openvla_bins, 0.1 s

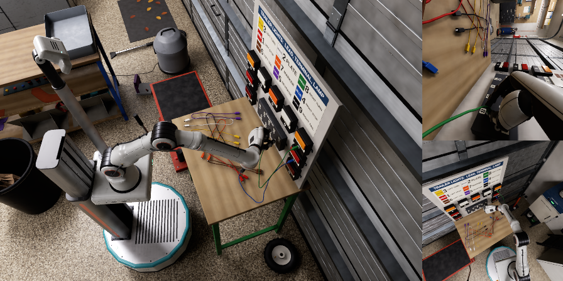R 318 3 1653, 79 3 62, -37 -78 51, 0, tips 10 55 174, 32 73 177, 9 64 89, -15 62 79, -32 60 72. Base. Camera 1564, -5 -53 -85

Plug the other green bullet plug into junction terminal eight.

128 128 128 128 128 128 0 129 127 128 128 130 130 128 128 128 128 128 128 128 128 128 128 128 128
